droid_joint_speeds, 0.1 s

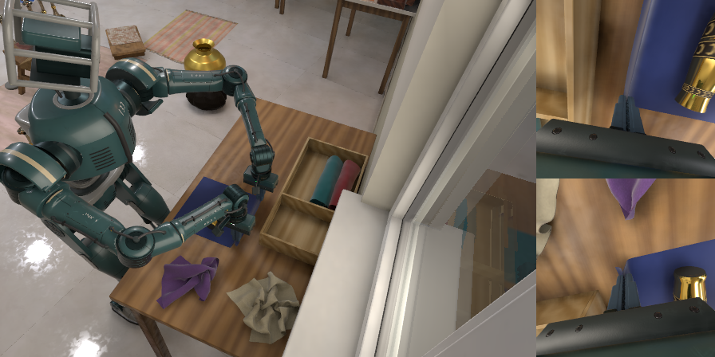R joints 74 5 -88 70 74 -85 -24, 495 26 40, 3 -1 -100, -100 0 -3, 2. L joints 85 42 -103 91 84 -73 140, 498 213 41, 3 0 -100, -100 1 -3, 2. Torso joints 367. Base. Camera 780 -563 1102, -21 62 -76, 92 39 6

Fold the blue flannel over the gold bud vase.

[0.12, 0.13, 0.04, 0.50, -0.07, -0.15, 0.37, 0.97, 0.15, 0.20, 0.05, 0.44, -0.07, -0.13, 0.23, 0.98, 0.000, 0.000, 0.000, 0.00]
